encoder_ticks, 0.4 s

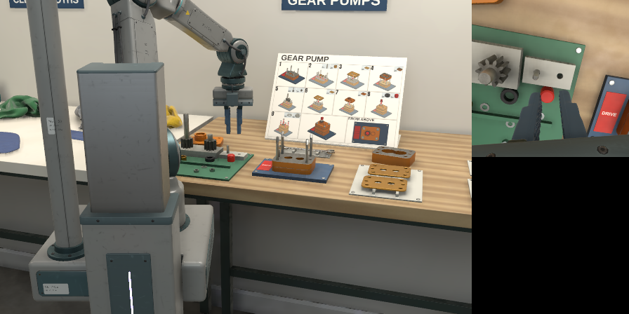R joints -29 23 -65 116 24 57 -46, 437 -175 88, 0 -1 -100, -4 -100 1, 19. Torso joints 446. Camera -1068 -212 492, 95 2 -31, 2 -100 -1
1719,2308,1309,3364,2326,2693,1527,19,446

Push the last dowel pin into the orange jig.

1718,2339,1342,3376,2365,2662,1531,19,446
